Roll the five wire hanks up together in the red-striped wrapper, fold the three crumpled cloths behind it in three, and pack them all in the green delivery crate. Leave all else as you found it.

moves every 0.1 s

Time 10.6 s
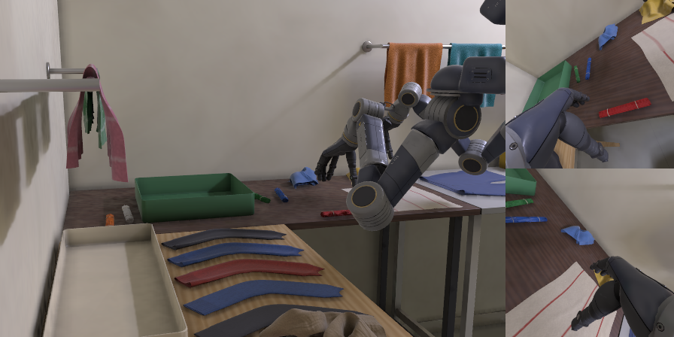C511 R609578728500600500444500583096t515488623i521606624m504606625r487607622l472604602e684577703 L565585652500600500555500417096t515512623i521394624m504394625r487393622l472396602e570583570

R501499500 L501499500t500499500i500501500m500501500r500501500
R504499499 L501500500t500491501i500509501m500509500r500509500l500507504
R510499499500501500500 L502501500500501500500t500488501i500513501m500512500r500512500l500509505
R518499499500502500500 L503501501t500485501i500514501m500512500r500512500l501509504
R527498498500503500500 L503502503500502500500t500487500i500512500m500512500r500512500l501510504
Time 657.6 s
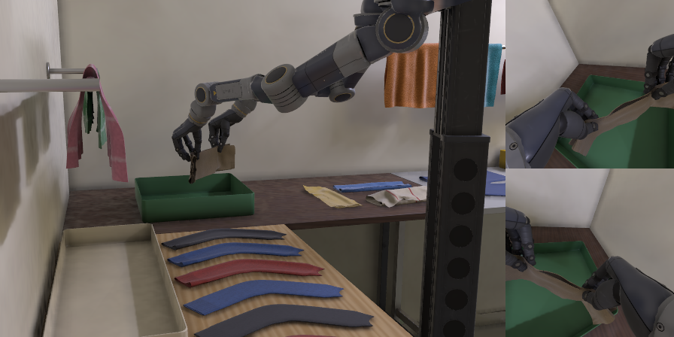C511 R471571711486596474411500546000t513536625i521549625m503549626r488547621l473549610e576521738 L453570679514596526589500454000t515464626i524450626m503448627r488455621l473451609e521515594

R513499516500504500500 L510499518500504500500 B500500519
R513499514500504500500e512498503 L510499516500504501500 B500499518
R513499514500503500500 L509499516500503501500 B500499517
R512499514500503500500 L508499515500503500500 B501500516
R510499513500503500500 L508499514500503500500 B501500514
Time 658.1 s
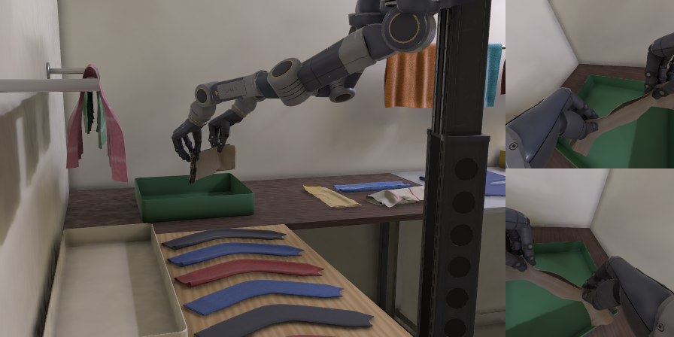C511 R471571711486595474411500546000t513536625i521549625m503549626r488547621l473549610e577521738 L453570679514596526589500454000t515464626i524450626m503448627r488455621l473451609e525512598

R509499511501503500500 L507499511500502500500 B500500513
R508499509 L506498510501502500500 B500500512
R508499508500502500500 L507498509501502500500 B500500510
R507498506 L507499507500502500500 B500500508
R506499506500501500500 L505499506 B500500507
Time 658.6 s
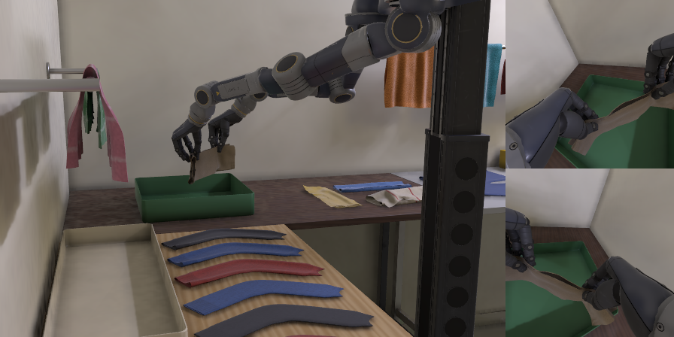C511 R470571711486596474411500546000t513536625i521549625m503549626r488547621l473549610e577521737 L453570679514596526589500454000t515464626i524450626m503448627r488455621l473451609e528508602

R505499504500501500500 L505499504500501501500 B500500506
R503499502 L504498502 B500499504
R502499501 L503498500 B500500502
hold
hold
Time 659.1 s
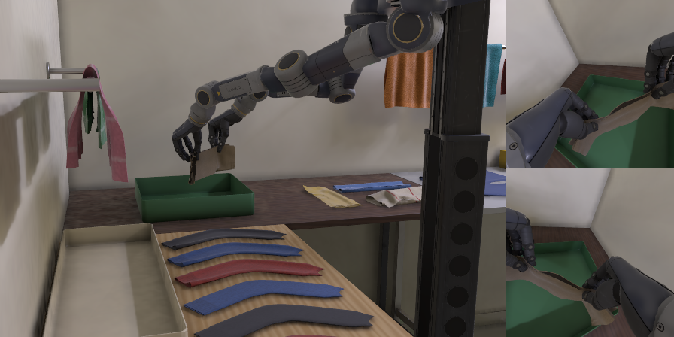C511 R470571711487596474411500546000t513536625i521549625m503549626r488547621l473549610e577521737 L453571679513596526589500454000t515464626i524450626m503448627r488455621l473451609e529507603

hold
hold
hold
hold
R496499500500494501500 L502499496500498500500
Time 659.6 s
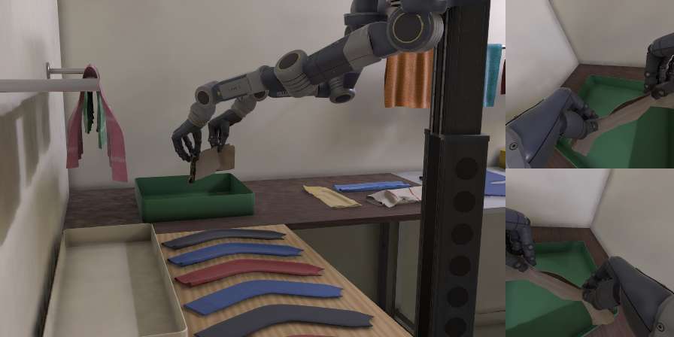C511 R470571711487596474411500546000t513536625i521549625m503549626r488547621l473549610e577521737 L453570679513596526589500454000t515464626i524450626m503448627r488455621l473451609e529507603

R491499501501488501500 L503499495500495501500
R489499502501486501500 L504500494500493501500
R489500502501486501500 L504500495501493501500
R489499502500485501500 L504499496501493501500
R489499502500485502500 L504499496500493501500
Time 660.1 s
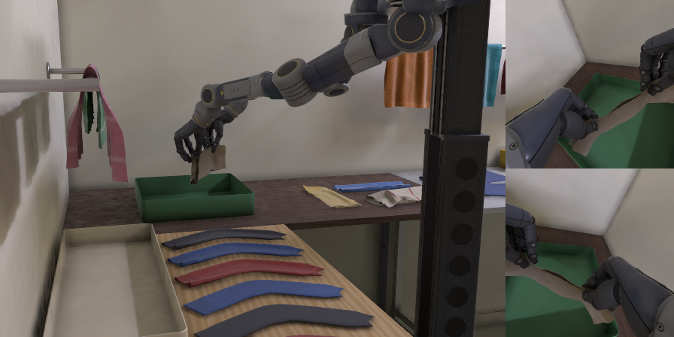C511 R465571712492596472403499525000t513536625i521549625m503549626r488547621l473549610e571515739 L454571677509596528593502463000t515464626i524450626m503448627r488455621l473451609e528513596

R489499501501485502500 L504499496500493501500
R489499501501485501500e482495498 L504499496500494501500
R489499501501485501500 L503500496500494501500
R489499500500485502500 L503500497500493501500
R489500500500485501500 L504499497500493501500
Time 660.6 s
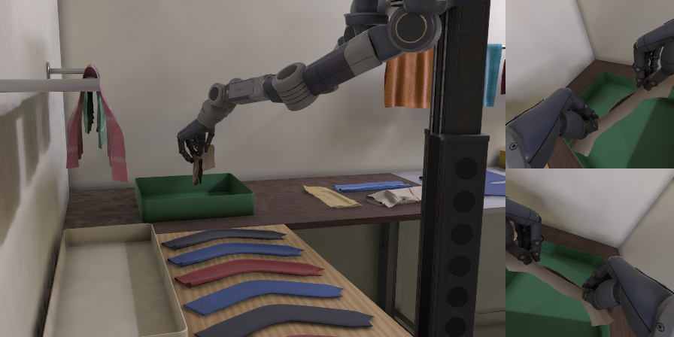C511 R458571713498596471400496494000t513536625i521549625m503549626r488547621l473549610e562514737 L455571676503596529597504476000t515464626i524450626m503448627r488455621l473451609e528515593

R489499500501485501500 L504499498500493501500
R489499500501485501500 L503500498500493501500
R489500500500485501500 L504500498500493501500
R489500499500485502500 L504499498499494501500
R489499499501485502500 L504500498499494501500m501509496
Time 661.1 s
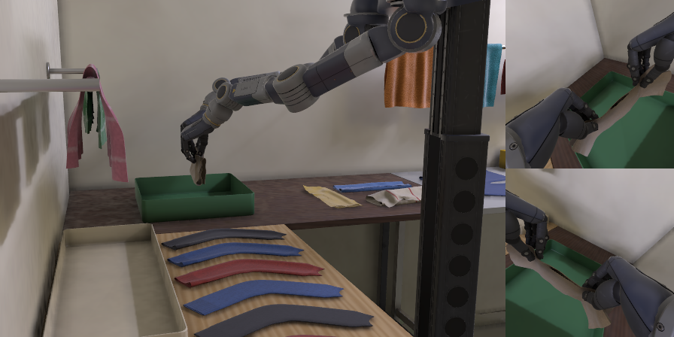C511 R452571713504596471405495469000t514536625i521549625m503549626r488547621l473549610e549515731 L456571676499596529599505488000t515464626i524450626m503448627r488455621l473451609e528516593

R490499499501485501500 L504500499499493501500
R491499499501486501500 L503500499499493501500
R495499499501491501500 L502499498
hold
R502499501 L502499497500500500500
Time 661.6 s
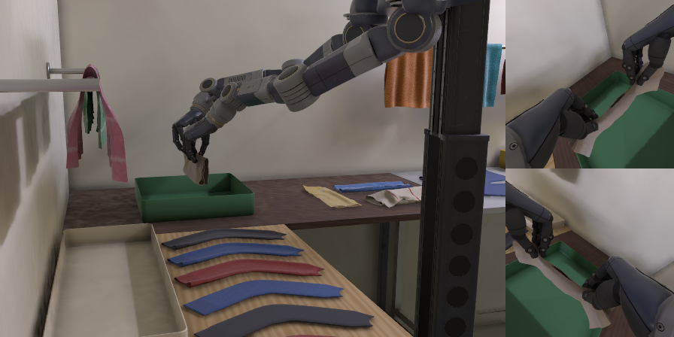C511 R446571712508596473414492449000t514536625i521549625m503549626r488547621l473549610e538512724 L456571677494596528600507498000t515464626i524450626m503449627r488455621l473451609e529515595

hold
L502500498
hold
hold
hold
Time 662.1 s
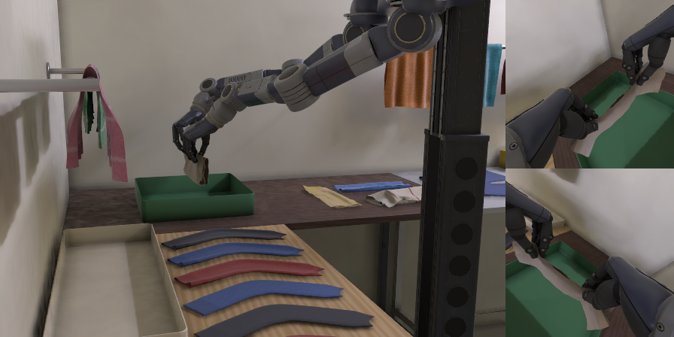C511 R446571712508596473414492449000t514536625i521549625m503549626r488547621l473549610e538512724 L456571677494596528600507498000t515464626i524450626m503449627r488455621l473451609e529515595

hold
hold
hold
hold
hold
hold
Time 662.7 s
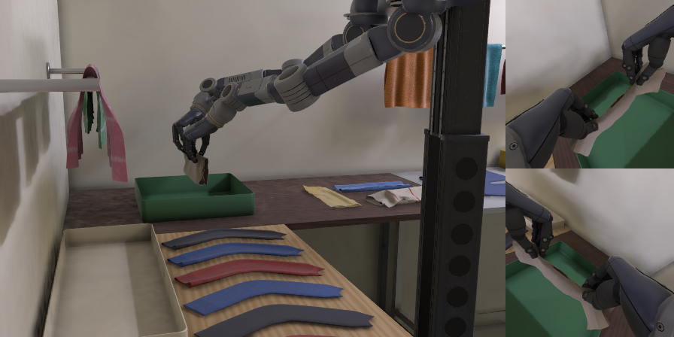C511 R446571712508596473414492449000t514536625i521549625m503549626r488547621l473549610e538512724 L456571677494596528600507498000t515464626i524450626m503449627r488455621l473451609e529515595

hold
hold
hold
L502499497
Re497499501 Le497500499
Re498501502 Le497502499
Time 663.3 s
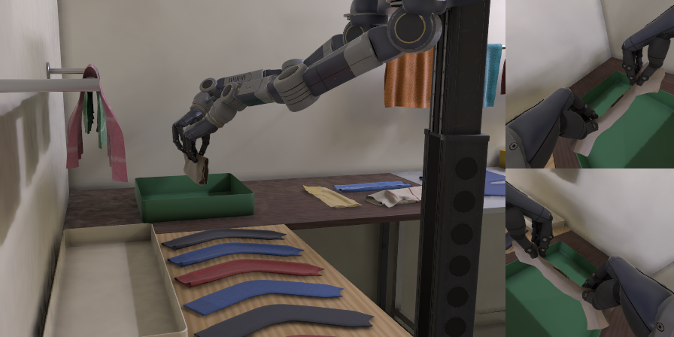C511 R446571712508596473414492449000t514536625i521549625m503549626r488547621l473549610e538511725 L457571677494596528600507498000t515464626i524450626m503449627r488455621l473451609e528515595

R503498501e499504502 Le497505499
Re499505502 Le498506499
Re499507503 Le497508499
Re499508503 Le496509498
Re499509503 L501498497e497512498
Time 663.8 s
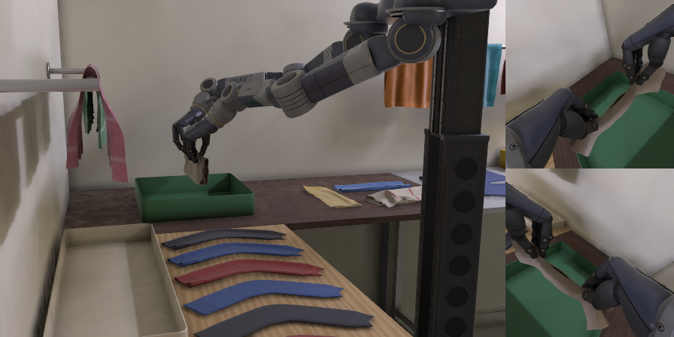C511 R447571712508596473414492449000t514536625i521549625m503549626r488547621l473549610e539515727 L457571677494596528600507498000t515464626i524450626m503449627r488455621l473451609e527520593

Re499509503 Le497511499
Re499509503 L501498498e496510499
R502498502e499509503 Le496510499
Re498510503 Le496511499
Re498510503 Le496512500
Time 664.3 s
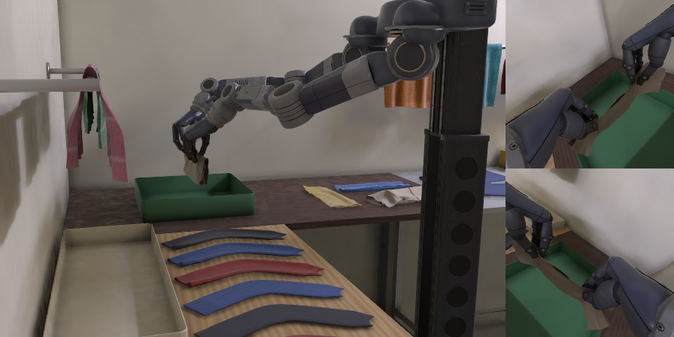C511 R447571712508596473414492449000t514536625i521549625m503549626r488547621l473549610e540521730 L457571677494596528600507498000t515464626i524450626m503449627r488455621l473451609e525526592

Re498510503 Le497512500
Re498510502 Le497511500
Re498509502 Le497510501
Re498509501 Le497510501
Re497509501 Le497510501
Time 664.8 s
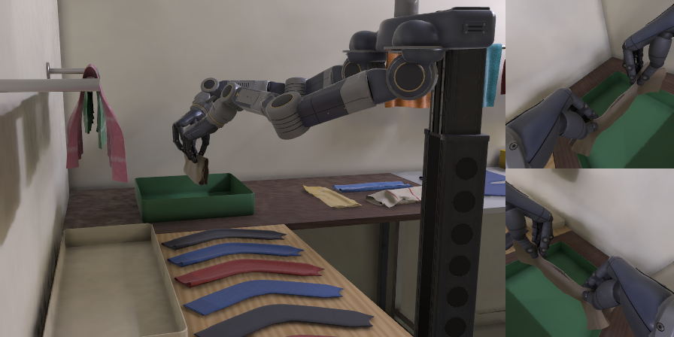C511 R447571712508596473414492449000t514536625i521549625m503549626r488547621l473549610e540527732 L457571677494596528600507498000t515464626i524450626m503449627r488455621l473451609e523533591

Re497509501 Le497510501
Re497510501 Le497510502
Re497510500 Le498510502
Re497509500 Le498509502
Re497508500 L501499498e498509502
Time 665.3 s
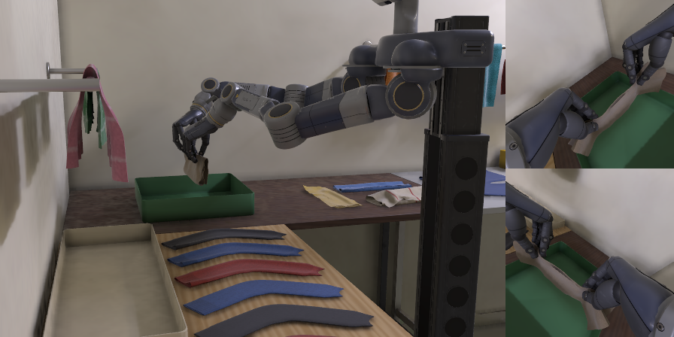C511 R447571712508596473414492449000t514536625i521549625m503549626r488547621l473549610e540532733 L457571677494596528600507498000t515464626i524450626m503449627r488455621l473451609e522538592

Re497509500 Le498509502
R502500502e497508499 Le498509503
Re497506499 Le499507502
Re497504499 L502499498e499505502
Le500504501
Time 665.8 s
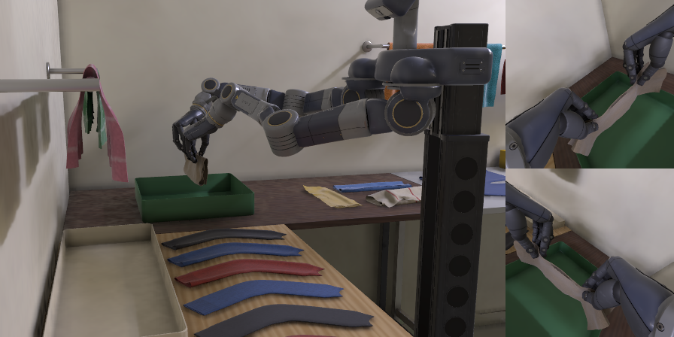C511 R447571712508596473414492449000t514536625i521549625m503549626r488547621l473549610e540536733 L456571677494596528600507498000t515464626i524450626m503449627r488455621l473451609e521543592

hold
hold
hold
hold
R497508500 L496507497500500501500
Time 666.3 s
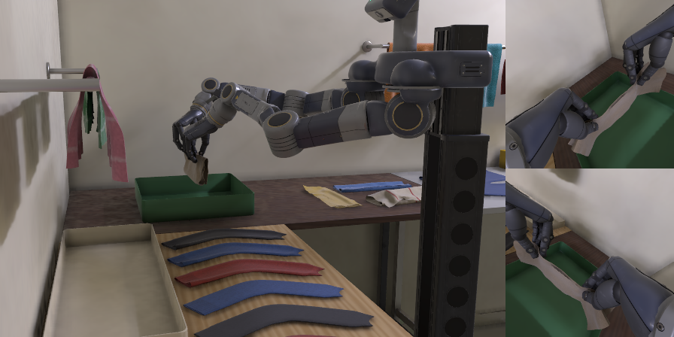C511 R446571712508596473414492449000t514536625i521549625m503549626r488547621l473549610e539536733 L456571677494596528600507498000t515464626i524450626m503449627r488455621l473451609e521543592

R492514499500500501500 L491514496499500502500
R489517498 L489517495
R489517498500501502500 L489516495499501501500
R490517498 L489516495499501502500
R490517498501501502500 L490516495
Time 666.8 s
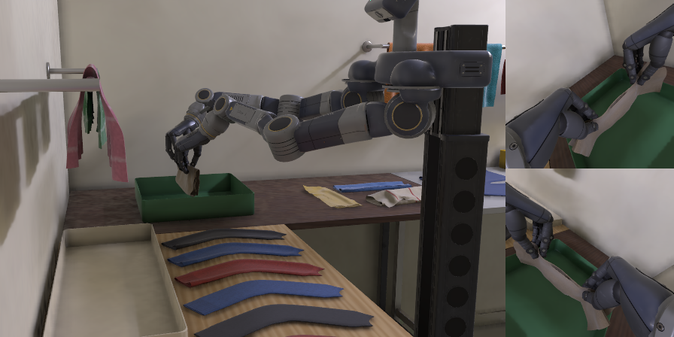C511 R440579710505596471415489449000t514536625i521549625m503549626r488547621l473549610e535540729 L450579675491596527600510498000t515464626i524450626m503449627r488455621l473451609e522546593

R489517498 L490516495500500502500
R489517498500500501500 L489516495500500502500
R490517498500500502500 L489517494499500502500
R491517498 L490516494499501502500
R496514500501501501500 L495514496499501502500
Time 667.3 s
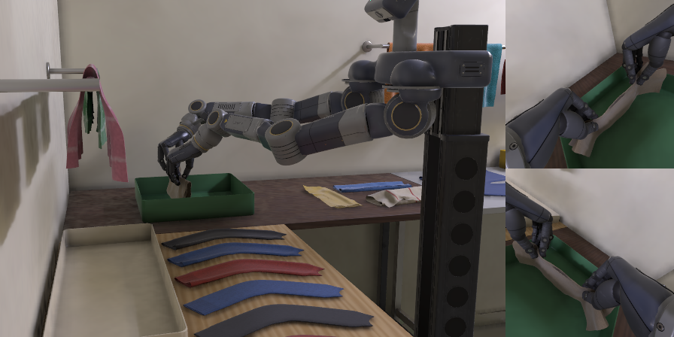C511 R433589708502596471415486449000t514536625i521549625m503549626r488547621l473549610e528543722 L443589673488596526599513498000t515464626i524450626m503449627r488455621l473451609e523548595

R500511501500501502500 L499511498
R503510502 L502510499500500502500
R503511502500500501500 L502510498
R503511501501500501500 L502510497499500501500
R503510501501500501500 L502510498499500501500
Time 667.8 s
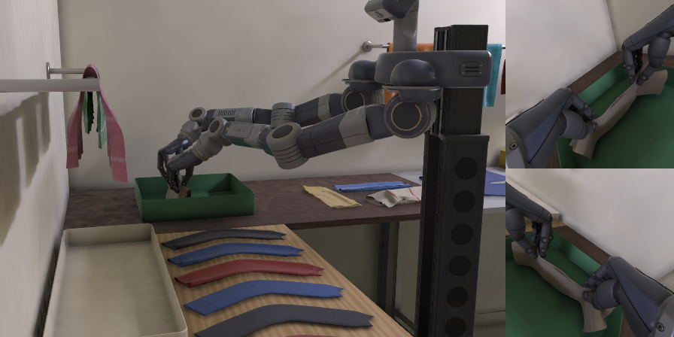C511 R433594708499595470416483449000t514537625i521549625m503549626r488547621l473549610e528547721 L443594673485596525599516498000t515464626i524450626m503449627r488455621l473451609e524551595

R507507503500501502500 L506507499499501502500
R512505504500501503500 L510504500499501503500
R514503504500500503500 L512502500499500503500
R514503504500500502500 L513502501500500503500e499505494
R513503504500500502500e515507511 L513503500500500503500e499504494
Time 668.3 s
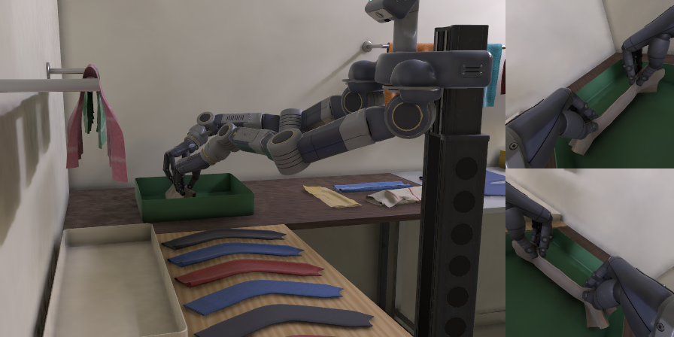C511 R437596709494595469416479449000t514537625i521549625m503549626r488547621l473549610e536552726 L447596674480595524598521497000t515464626i524450626m503449627r488455621l473451609e524554593

R513503504500500503500e515507510 L512503500499500503500
R513503504499501503500e515509508 L511503501498500503500
R513505504499501503500 L511504501499500504500
R512506504500500503500 L512505501499501504500
R511505503500500504500 L511506500499501503500
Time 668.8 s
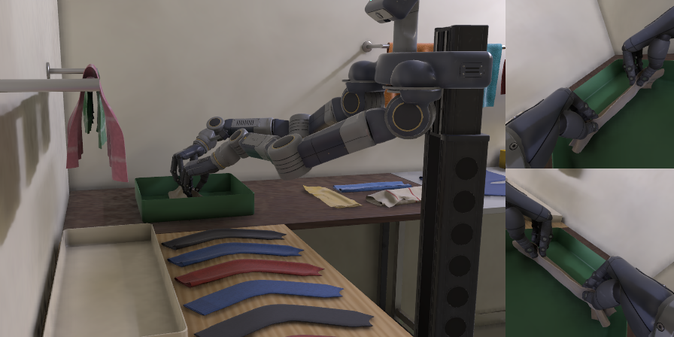C511 R443599711488594468418472450000t514537625i521549625m503549626r488547621l473549610e544557731 L453599676473594523596528497000t515464626i524450626m503449627r488455621l473451609e525557591

R511505503499500504500 L510505500499500503500
R512506504499500503500 L511505500499500504500
R511506504500501503500 L510506500499500503500
R509506503500501503500 L508506500499499503500
R508506502499501503500 L508507500499499503500
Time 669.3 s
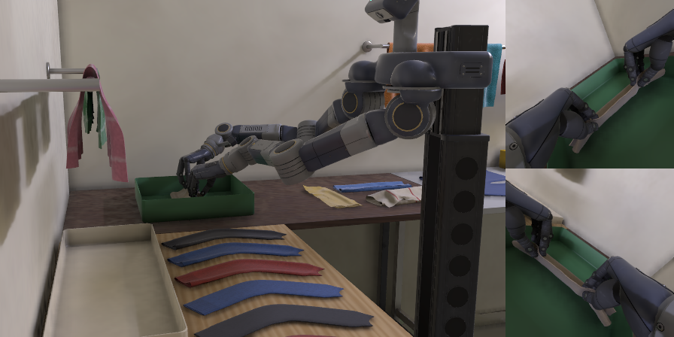C511 R447602712482592466420466451000t514537625i521549625m503549626r488547621l473549610e551563732 L457602677467592521594534498000t515464626i524450626m503449627r488455621l473451609e526560590

R509507502499501503500 L509507500499500503500
R509507503500501503500 L509507500499500503500
R508507503500501502500 L508507500499500503500
R507507503499501503500 L507507500499499503500
R507508502499501503500 L506507499499499503500
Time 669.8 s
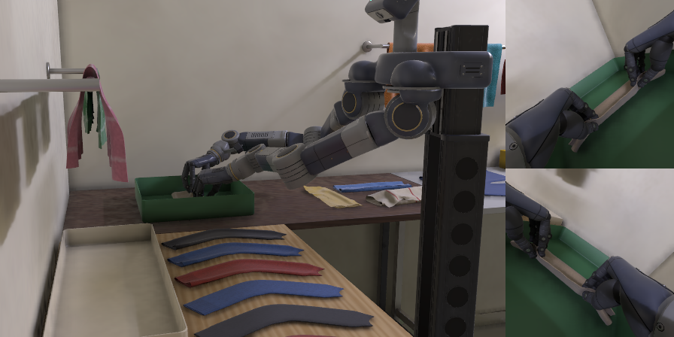C511 R450606713476590464421460453000t514537625i521549625m503549626r488547621l473549610e556569731 L460606678462590520592539498000t515464626i524450626m503449627r488455621l473451609e528563591

R507507502499502503500 L506508499499499503500
R506507502499502503500 L506507499499499503500
Re503502500 L504504499
hold
R502499501
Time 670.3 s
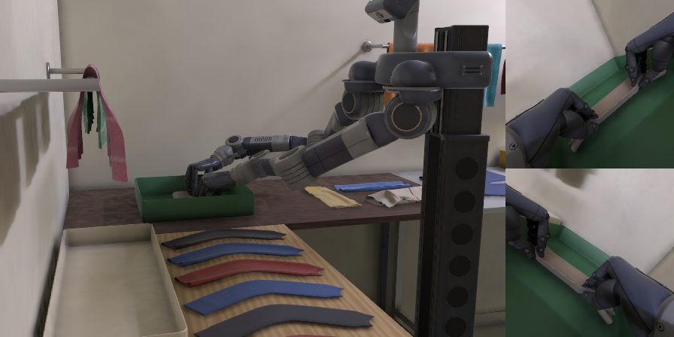C511 R451609713472589463422457455000t514536625i521549625m503549626r488547621l473549610e559571730 L462608678458589519591543499000t515464626i524450626m503449627r488455621l473451609e529565592

L501500498500500500500
R502500501
hold
Rt503520493
R503499501t503514495i499495498m501500498r500504501l499504500 Lt501484494i497507497m501503497r500495501l499496500
Rt502501498i500507500m501509499r500508500l498512501 L502499498t500497497i497494500m501493498r499486502l498488501
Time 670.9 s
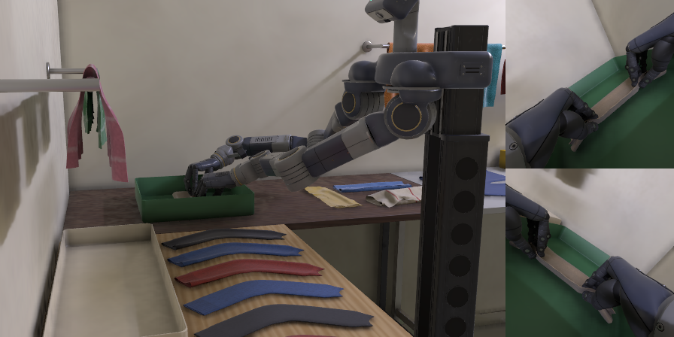C511 R452609713472589463422457455000t514537625i521550625m503550626r488548621l473550609e560572730 L461608678458589519590543499000t515464626i524449626m503449627r488454621l473450609e529565592

R504498501t501493500i500514501m501515501r500517501l499519501 L503498499t500507499i498487501m501489499r499483501l500483500
R504498501t501490500i500515500m500514500l500513500 L503498499t500508499i499484500m500487499r501489500
R504498499t500491501i500511499m500508500r500510500l501507499 L503498500t500509500i499486499r501492500
R504498499t500496500i500504499 L504498500t500504500i499494499l500497500
R506497500t500499500 L506497501t500501500i500500499r500497500
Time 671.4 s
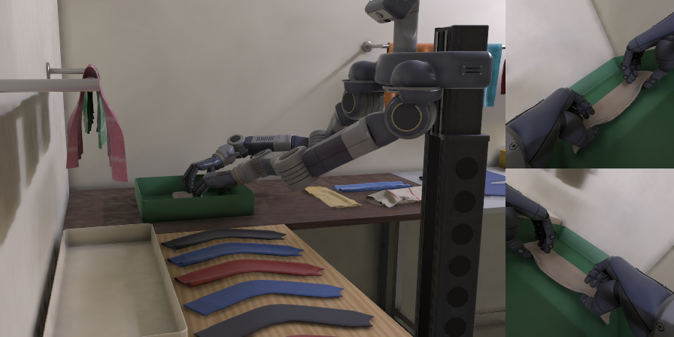C511 R453608714472589463422457455023t515528624i521566625m504566625r488566621l472568610e561572731 L463608678458589519591542499023t515472624i521433626m504434625r488435622l472433609e529565592

R508496501500500499500 L508496501500500499500l500499500
R509496501 L509495501i500501500
R509495501501500498500 L509495501501500499500e498497500
R510493501501500496500 L510493501501499497500
R510490501501501495500 L510490501502498495500
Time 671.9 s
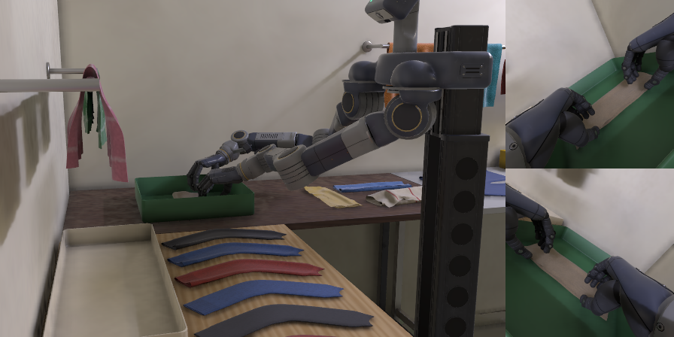C511 R458605715476590464420461455023t515528624i521566625m504566625r487566621l472568610e564571733 L468605679462590519592539500023t515472624i521435625m504434625r488434622l472432609e528564592

R510489502500502495500 L511489502502498495500
R510487502501502495500 L510488502502498495500
R508482501501502494500 L508483501502498495500
R506477500501502494500e501481511 L505477500502498495500
R505474500501502494500 L504474500502498494500
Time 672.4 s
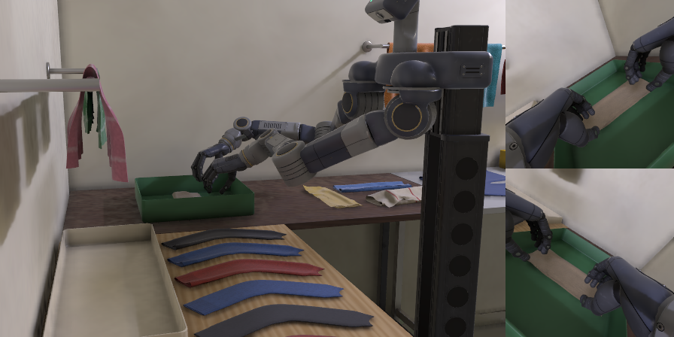C511 R462598716484593466415470457023t515528624i521566625m504566625r487566621l472568610e567565738 L471598680469593521595531505023t515472624i521435625m504434625r488434622l472432609e527562593

R505473500501503494500 L505474500502498494500
R505473500500502495500 L505474500502498495500
R505474500500502495500 L505474500502498495500e496487504
R505474500501502494500 L505474500502497495500e496485505
R505476500501502495500 L504476500502497495500
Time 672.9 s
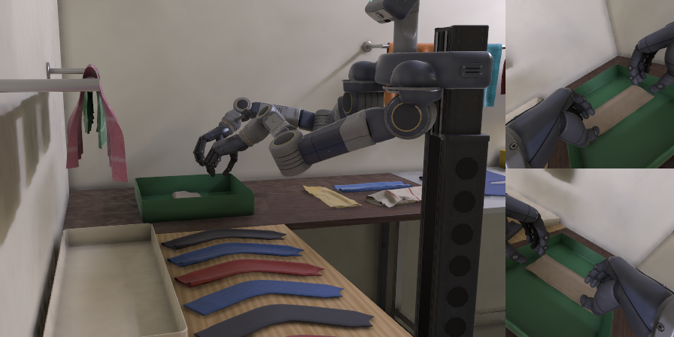C511 R465583717493595468410481461023t515528624i521566625m504566625r487566621l472568610e567554742 L474583681478595524598519511023t515472624i521435625m504434625r488434622l472432609e525556594

R503484499501501497500 L503485500
L502494499
hold
hold
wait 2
R501498499 L500499498
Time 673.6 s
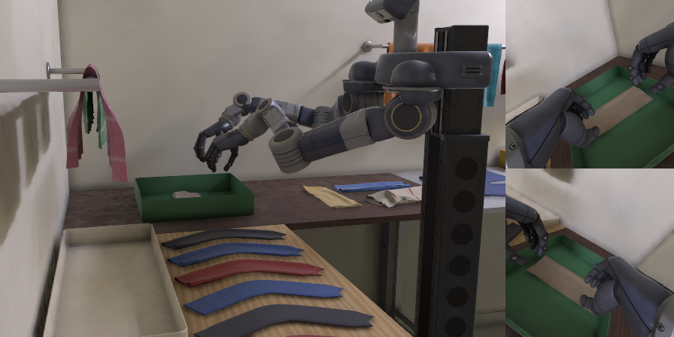C511 R465580717495595469409483462023t515528624i521566625m504566625r487566621l472568610e566551743 L475580681480595525598518512023t515472624i521435625m504434625r488434622l472432609e525554595

R501498498 L500499497
hold
hold
hold
B499501498
B497502492
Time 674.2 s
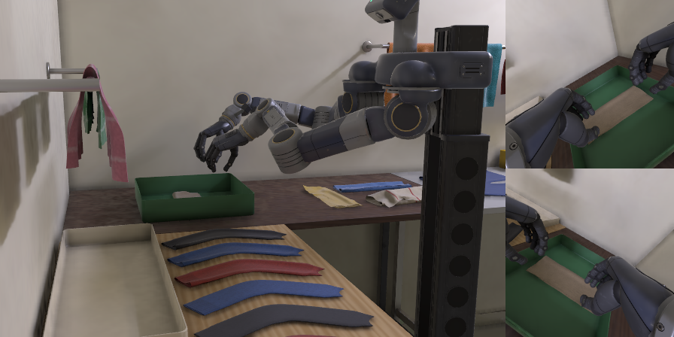C511 R465580717495595469409483462023t515528624i521566625m504566625r487566621l472568610e566551743 L475580681480595525598518511023t515472624i521435625m504434625r488434622l472432609e525554595

B495504483
B492507473
B489510464
B486512456
B484514449
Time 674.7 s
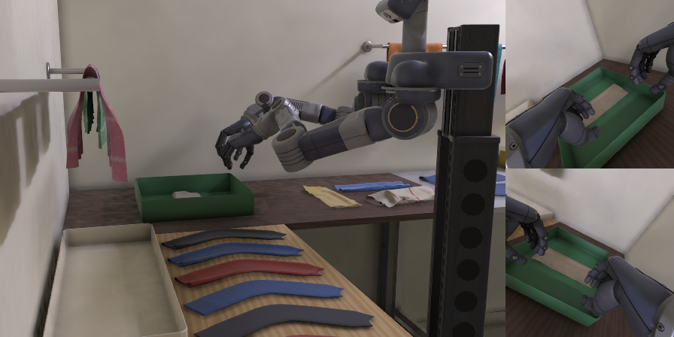C511 R485580730491595470405483474023t515528624i521566625m504566625r487566621l472568610e585551743 L489580693483595527598518498023t515472624i521435625m504434625r488434622l472432609e527554600

B482516442
B481518436
B479520431
B478521426
B477522423
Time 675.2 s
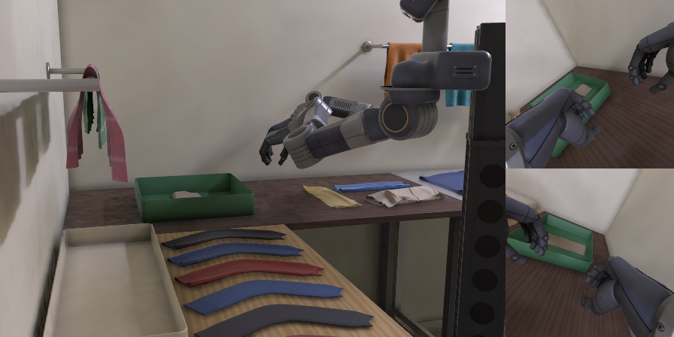C511 R522580746484595473402483496023t515528624i521566625m504566625r487566621l472568610e626551734 L519580709490595530595518476023t515472624i521435625m504434625r488434622l472432609e535554611

B477522420
B476523419
B476523419
B476523420
L500499498500500499500 B477522422
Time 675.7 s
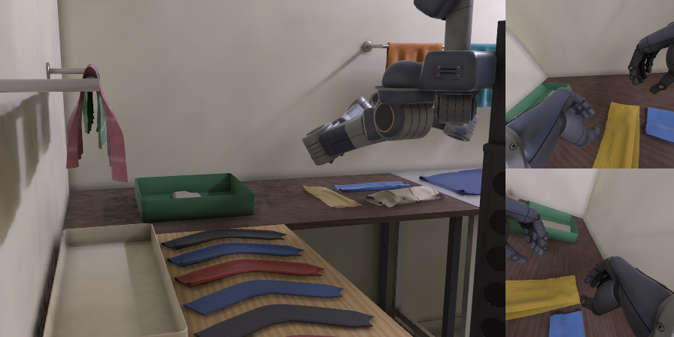C511 R577580753477595479405482526023t515528624i521566625m504566625r487566621l472568610e672551711 L562580719499595532584518448023t515472624i521435625m504434625r488434622l472432609e548554620

B478521425
B479520429
B480518433
B482517439
B484515446
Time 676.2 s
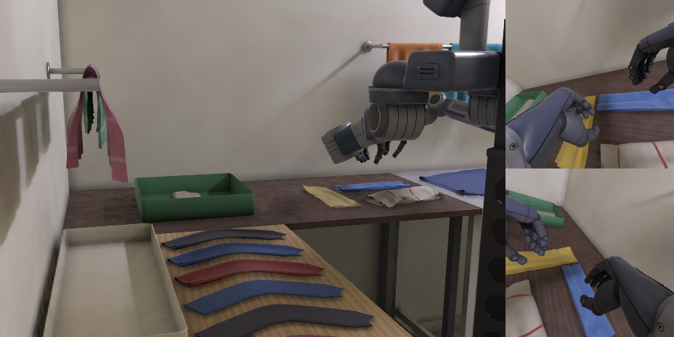C511 R627580745471595486416482552023t515528624i521566625m504566625r487566621l472568610e704551680 L603580716509595530566517427023t515472624i521435625m504434625r488434622l472432609e561554626

B486513454
B488510462
B490508470
B493505478
B496503488
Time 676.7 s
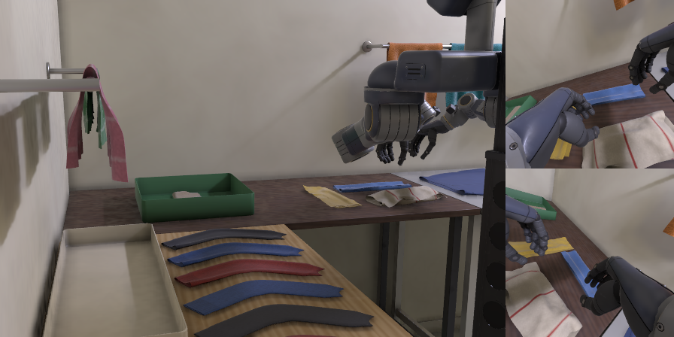C511 R646580737470595490423482561023t515528624i521566625m504566625r487566621l472568610e717551661 L619580712512595529557517420023t515472624i521435625m504434625r488434622l472432609e568554627

hold
hold
hold
hold
hold
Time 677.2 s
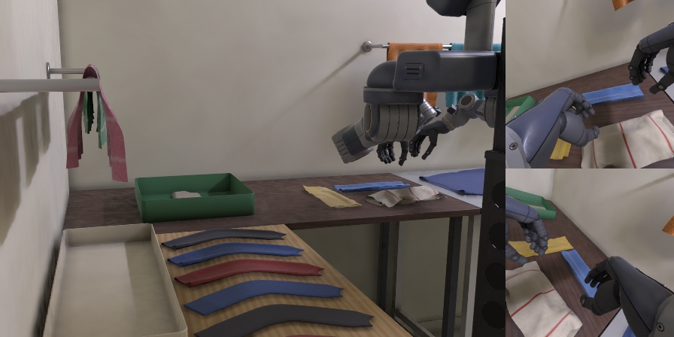C511 R647580737470595490423483562023t515528624i521566625m504566625r487566621l472568610e718551660 L620580712513595529557517419023t515472624i521435625m504434625r488434622l472432609e568554627

R498500494500503498500t500493500i500507500m500507500r500507500l500507500 L489497494500504499500
R495501491501505497500t500485500i500515500m500516500r500512501l500513500 L478495490500507499500
R493500489501506497500t500478500i500522500m500520500r500518501l500521499 L473495488501508498500
R494501489501506497500t500474500i500524500m500523500r500523500l499522496 L475494489501509498500
R496501489501506497500t500477500i500522500m500525500r500525500l500520494 L475495489500509498500
